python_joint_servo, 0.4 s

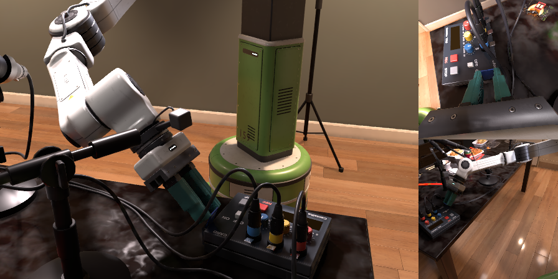R joints -30 65 -85 52 -77 47 -56, 537 660 68, -37 59 -72, 85 53 0, 23. Torso joints 389. Camera 796 1132 436, -45 -79 -42, -87 49 0
arm.servo_j([-0.528, 1.128, -1.490, 0.910, -1.338, 0.821, -0.983])
arm.gripper.move(0.023)
torso.move(0.389)

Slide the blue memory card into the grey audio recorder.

arm.servo_j([-0.485, 1.035, -1.424, 0.928, -1.281, 0.780, -1.128])
arm.gripper.move(0.014)
